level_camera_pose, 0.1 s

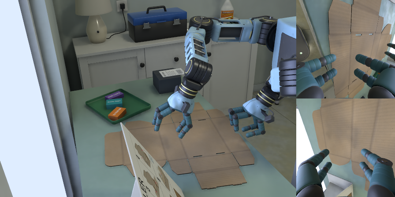R 34 571 873, -45 89 -6, 89 45 12, 75, tips 19 -46 131, 19 44 132, -19 44 132, -19 -44 132. L 276 622 903, -57 82 -7, -81 -58 -11, 38, tips 19 27 112, 19 -27 111, -19 -27 111, -19 27 111. Base. Camera 661, -3 46 89, 100 6 0
R509643468455589494589545512075t500500500i500500500m500500500r500500500 L569655476443582493419442489038t500500500i500500500m500500500r500500500 B500500500

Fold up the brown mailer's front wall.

R507652466455589494588545512080t500498500i500504500m500504500r500496500 L569656476443582493419443489038
